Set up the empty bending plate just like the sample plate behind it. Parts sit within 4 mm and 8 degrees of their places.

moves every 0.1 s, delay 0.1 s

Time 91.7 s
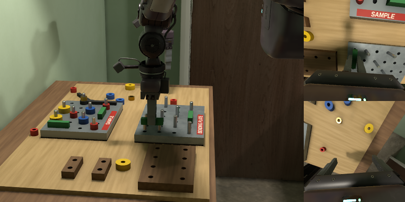C519 R507604646500600500461500592110e569506676 L499615539500600500511500599013e513505478

L501508499
L501509499
L501509499
L501505499
hold
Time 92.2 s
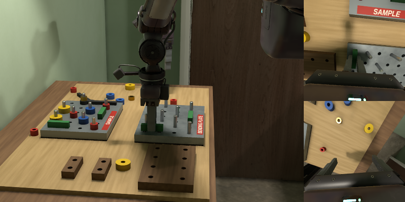C519 R507604646500600500461500592110e569506676 L499620538500600500511500599013e512507479

hold
L501499499501500500511
hold
hold
hold
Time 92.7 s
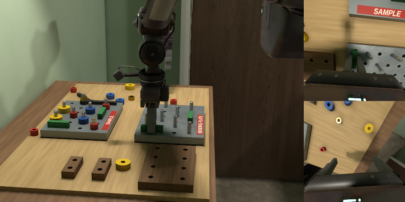C519 R507604646500600500461500592110e569506676 L499621538500600501511499599013e512508479

hold
hold
L501496499
L501488499
L500481497
L499477493
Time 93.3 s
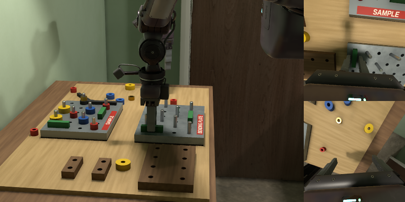C519 R507604646500600500461500592110e569506676 L499618539500600501511499599024e513507478

L495482482500502500526
L488491467500505500500
L483498455500508500500e513503467
L481503451500509500500e514513463
L481506449500509500500e514517467
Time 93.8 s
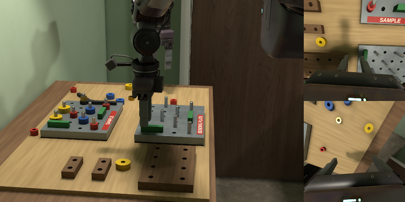C519 R507604647500600500461500592110e569506676 L494611526500600501518499598044e518503466

L482507450500510500500e515518469
L484508453500509500500e513514477
L486510460500508501500e511514482
L489510472499506501500e506513489
L495511486e500512497
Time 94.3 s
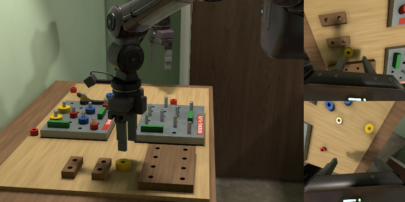C519 R507604646500600500461500592110e569506676 L483616500500600501535499594050e526511450

L499508495e497507502
L501504499e498501502
hold
hold
hold
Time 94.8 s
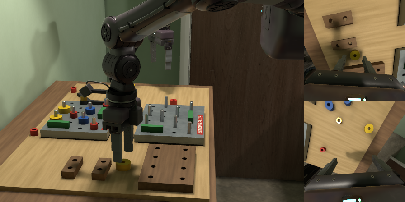C519 R507604646500600500461500592110e569507676 L482620497500600500537500593050e527514449

hold
L500508500
L500517501
L501518501
L501513500
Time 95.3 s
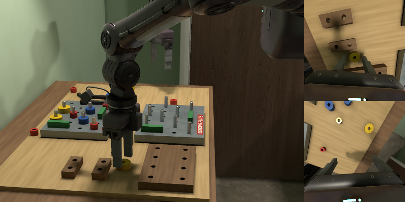C519 R507604646500600500461500592110e569507676 L482624497500600500537500593050e525516450

L501507499
hold
hold
L501499500500500500460
L501499500500500500460
L501499500500500500460
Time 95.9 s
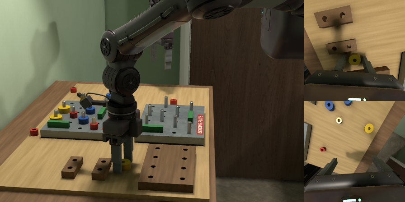C519 R507604646500600500461500592110e569507676 L481627497500600500537500593050e525518450

L501499500500500500460
L501499500500500500465
hold
L501498500
L502493502
L503487507500501500500
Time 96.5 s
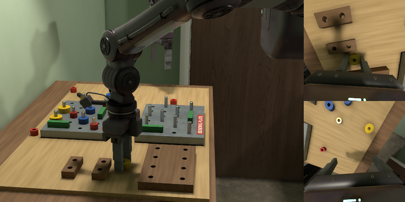C519 R507604646500600500461500592110e569507676 L482626497500600500537500593034e524518451

L507482521500505500500
L510479536500511500500
L512481546500514500500
L513483549500515500500e483490528
L513484549500515500500e483489532
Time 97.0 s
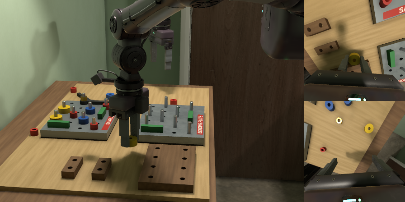C519 R507604646500600500461500592110e569506676 L486617514500600500552500586034e521514456

L513484549500515500500e484491534
L514486549500515500500e485493536
L514487548501514500500e487494537
L512491542501513500500
L509495534501511500500
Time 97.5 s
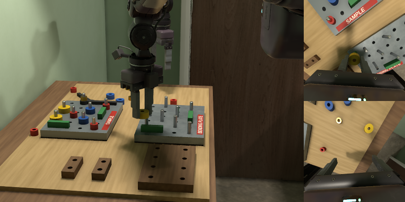C519 R507604646500600500461500592110e569506676 L493609541500600500573500568034e513509475

L506501521
L503506508500501500500
L502505501
hold
hold
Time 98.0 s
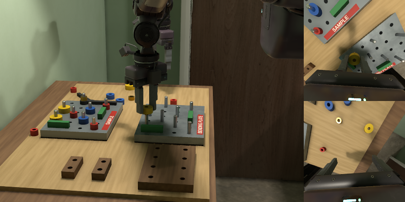C519 R507604646500600500461500592110e569506676 L495611549500600500578500563034e511509484

hold
L501502499
L501504499
L501507499500501500500
L501510499
L501514499
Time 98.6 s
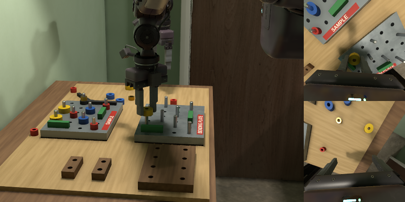C519 R507604646500600500461500592110e569506676 L495613549500600500578500562034e510511484

L501517499
L500515498
L501510499
L501505499
hold
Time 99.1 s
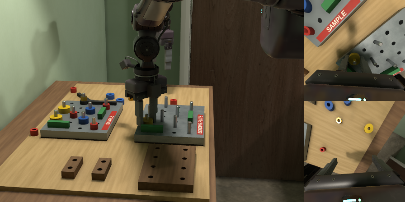C519 R507604646500600500461500592110e569506676 L495620549500600500579500562034e510515486

hold
hold
hold
L501500499500500500512
hold
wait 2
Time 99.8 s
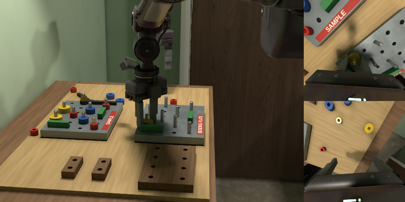C519 R507604646500600500461500592110e569506676 L495621549500600500579500562041e510515486

L501495499
L501487499
L499479499501499500500
L495472499
L483472498502495502500
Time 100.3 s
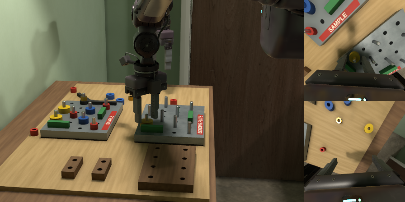C519 R507604646500600500461500592110e569506676 L495616549500600500578500562046e510513484

L466478499504490504500
L454487498506487506490e501498498
L447494498506485507500e500501500
L446498497506485507500e498506504
L447500497506485508500
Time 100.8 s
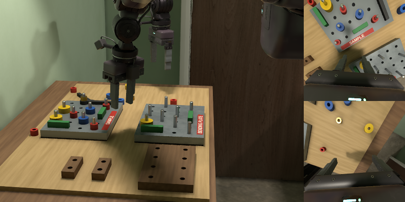C519 R507604646500600500461500592110e569506676 L475606549492599507565500576046e511509482

L446500497505485509500
L446500497504485509500
L446500497504485509500
L446501497504485509500
L446503496503485509500
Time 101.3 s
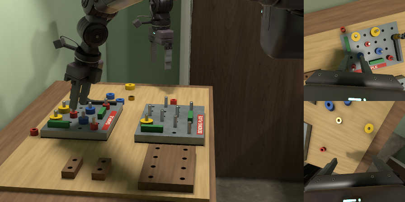C519 R507604646500600500461500592110e569506676 L445607548474596511541500591036e509515487

L447507496503484509500
L455514497502486509500
L467521497501488508500
L481522498501491506500
L494517499
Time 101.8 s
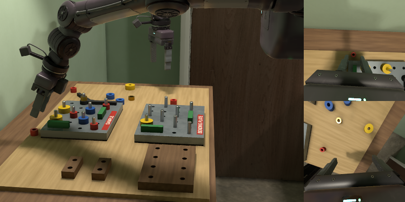C519 R507604647500600500461500592110e569506676 L418613547458591507515500599036e509527504

L500510499
L503504498500500501500
hold
hold
hold
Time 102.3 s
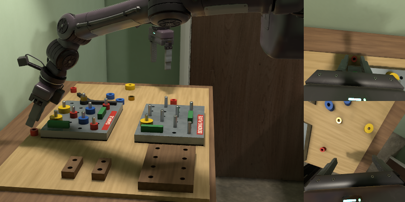C519 R507604646500600500461500592110e569506676 L416618547455589505511500599036e510531507

hold
hold
L504499499
hold
L503498498
hold
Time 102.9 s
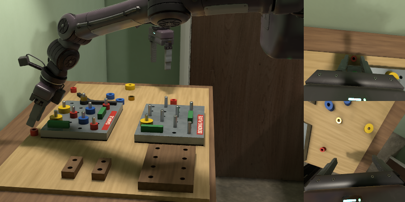C519 R507604646500600500461500592110e569506676 L416618547455589505511500599036e509531507

hold
L503508498
L502517498
L502518499
L503512499
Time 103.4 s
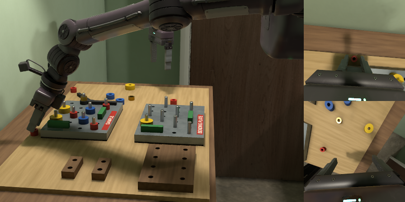C519 R507604646500600500461500592110e569506676 L416623547455589505511500599036e510534509

L503506498
L503501497
hold
L503499498500500500464
hold
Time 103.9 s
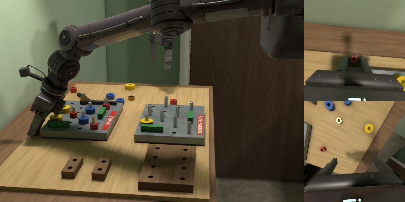C519 R507604646500600500461500592110e569506676 L416626547455589505511500599036e511537511

hold
hold
L504498498
hold
L503497498
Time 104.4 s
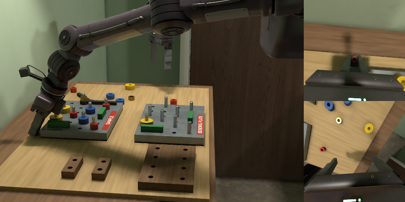C519 R507604646500600500461500592110e569506676 L416626547455589505512500599021e511537511

L503491498
L504482498
L509471496500498501500
L519464496500495500500
L533468495500492499500
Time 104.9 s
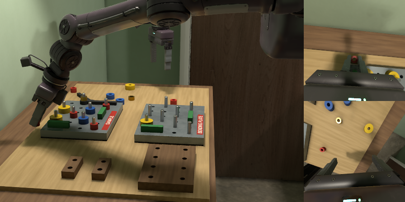C519 R507604647500600500461500592110e569506676 L419617547454589504509500600021e509531505

L545476495500490499500
L552486494500489500500
L555493493500488500500
L555497494500488500500e503495484
L555499494500489499500e501496491
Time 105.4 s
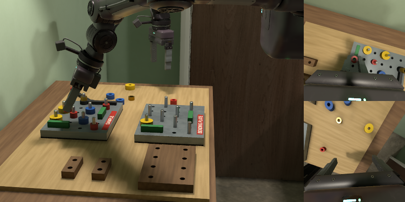C519 R507604646500600500461500592110e569506676 L444607544454589496490500599021e509520486

L556500494500489499500e501498494
L555499494500488499500e501491500
L555499494500488499500e500478511
L556500494499489499500e501471517
L556499493499489500500e502470523
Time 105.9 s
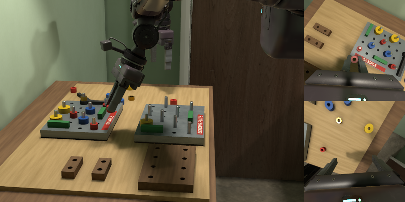C519 R507604646500600500461500592110e569506676 L473606541456589487469499595021e510514483

L557499493499488499500e503471528
L556499493500488499500e505472532
L556500493500488499500e508472537
L556501493500488499500e511474541
L555501494499488499500e514476545
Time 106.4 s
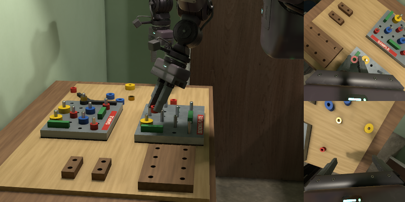C519 R507604646500600500461500592110e569506676 L503606537460589478450499587021e513498498

L549503494499490499500e513485540
L541506495500491499500e507499529
L526509496
L512509497500498500500
L504506498
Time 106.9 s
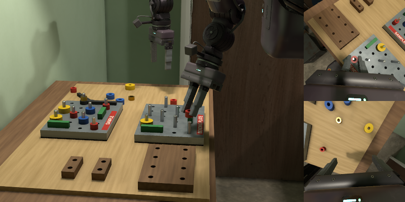C519 R507604647500600500461500592110e569506676 L524609535464589472438500579021e518492515

hold
hold
hold
hold
hold
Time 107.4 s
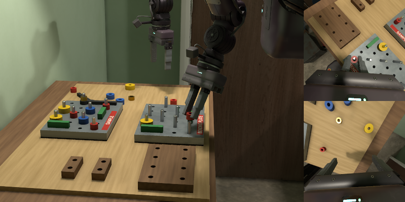C519 R507604646500600500461500592110e569506676 L524610535464589472438500578021e518494517

L499500499
hold
hold
hold
L501502499
L500504499
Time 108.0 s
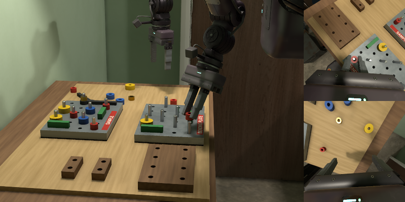C519 R507604646500600500461500592110e569506676 L523610535464589472438500578021e517494517

L500507499
L501511499
L501515499
L501517499
L501514499
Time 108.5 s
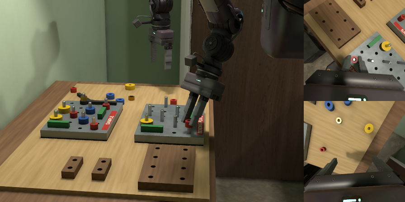C519 R507604646500600500461500592110e569506676 L523616535464589472438500578021e516498519

L502510499
L501505499
L501502499
hold
hold
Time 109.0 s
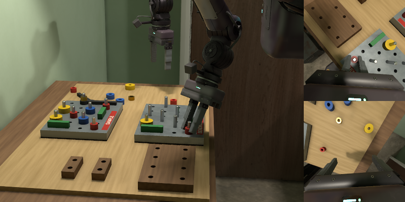C519 R507604646500600500461500592110e569506676 L523620535464589472438500578021e516502521

L501499499500500500512
hold
hold
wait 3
R500499499500500500460 L500499498
R494500496500501501460 L497495496
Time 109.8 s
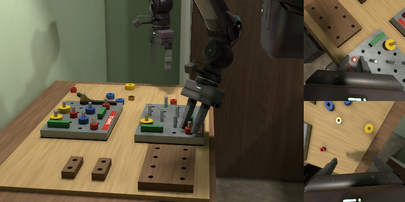C519 R507604646500600500461500592110e569506676 L523620535464589472438500578033e516502521

R486502491500504502460 L492490492500500499500
R473504484499514504500e480510493 L482487484501500498500
R461506478498524508460 L471486476502500498500
R455508477498530510460 L465486472503500497500e500483442
R453507476499532511460 L463487470503500497540e499499428
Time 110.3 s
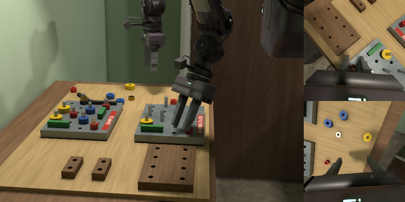C519 R495606641494600499480500598071e561509673 L515615529466590473438500578033e515495508

R453507476501533512460 L463489469503500497540e502510425
R452507477502533512466 L463490468502500497540e508513433
R452507479504533511500 L462490468502500497540e513512441
R454507480505533510500 L463489469502500497540e515514448
R455507480506532510500 L463489470503500497540e515511461
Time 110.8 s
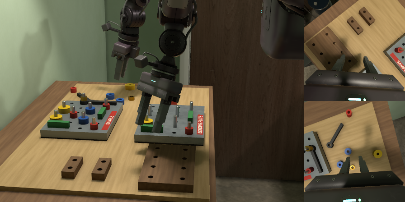C519 R468611629476596511541499591026e542514659 L494609513472593478438500578064e518498471

R456508481507531510500 L463490470502500497532e513510470
R462510483507528508500 L462489470502500498500e511510477
R471511487506523505500 L463490470502500497500e508508484
R484510493504513503500 L463490471503501497500
R495508498502504502500 L464491473502501498500e501508495
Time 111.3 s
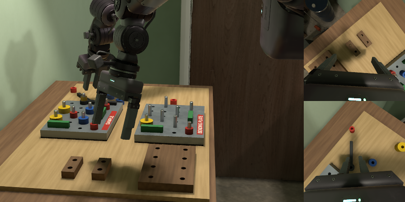C519 R446617619476590536582500557026e524525626 L472604496478596482438500578110e525503454

R501504502 L470494477501500498500e496510501
L477498482501500498500
R502499502 L486503489
L495507495
L499505500
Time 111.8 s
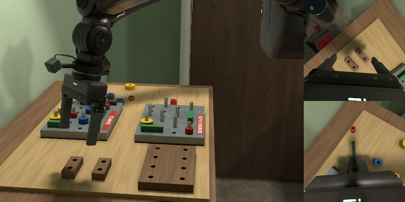C519 R444619618476589538584500554026e523527622 L457602484482597485438500579110e525506453

L501501501
hold
hold
hold
hold
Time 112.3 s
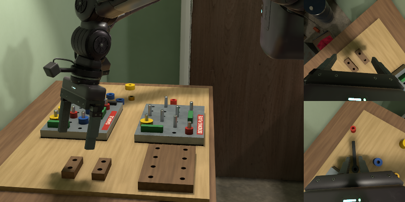C519 R444619618476589538584500554026e523527622 L456604484482597485438500579110e524507453

R502500501
R503500502 L502498502
hold
hold
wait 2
R501507500500501500500
